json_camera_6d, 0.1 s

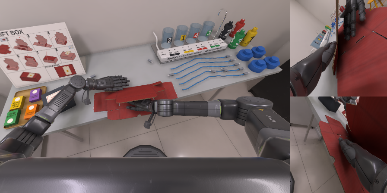R -32 83 683, -13 44 89, -80 -58 16, 30, tips 55 104 74, 27 143 98, 4 155 101, -18 145 98, -39 121 88. L -191 -39 740, 23 26 94, -92 38 12, 26, tips 48 -108 71, 27 -144 96, 4 -153 102, -18 -145 97, -39 -121 87. Base. Head 0 58. Camera 1455, 0 -53 -85
{"right": {"position": [-0.032, 0.083, 0.683], "rotation": [-0.583, 0.692, -0.426, -0.801, -0.576, 0.163], "gripper": 0.030, "thumb": [0.055, 0.104, 0.074], "index": [0.027, 0.143, 0.098], "middle": [0.004, 0.155, 0.101], "ring": [-0.018, 0.145, 0.098], "little": [-0.039, 0.121, 0.088]}, "left": {"position": [-0.191, -0.039, 0.740], "rotation": [0.326, 0.888, -0.323, -0.916, 0.381, 0.123], "gripper": 0.026, "thumb": [0.048, -0.108, 0.071], "index": [0.027, -0.144, 0.096], "middle": [0.004, -0.153, 0.102], "ring": [-0.018, -0.145, 0.097], "little": [-0.039, -0.121, 0.087]}, "base": [0.000, 0.000, 0.000], "head": [0.000, 1.013]}

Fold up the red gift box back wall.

{"right": {"position": [-0.028, 0.092, 0.690], "rotation": [-0.586, 0.687, -0.430, -0.805, -0.551, 0.219], "gripper": 0.015, "thumb": [0.056, 0.103, 0.074], "index": [0.025, 0.141, 0.101], "middle": [0.007, 0.139, 0.115], "ring": [-0.017, 0.136, 0.106], "little": [-0.040, 0.123, 0.085]}, "left": {"position": [-0.191, -0.035, 0.746], "rotation": [0.305, 0.891, -0.335, -0.928, 0.357, 0.105], "gripper": 0.034, "thumb": [0.063, -0.100, 0.076], "index": [0.027, -0.144, 0.096], "middle": [0.004, -0.153, 0.103], "ring": [-0.017, -0.145, 0.097], "little": [-0.040, -0.123, 0.085]}, "base": [0.000, 0.000, 0.000], "head": [0.000, 1.012]}
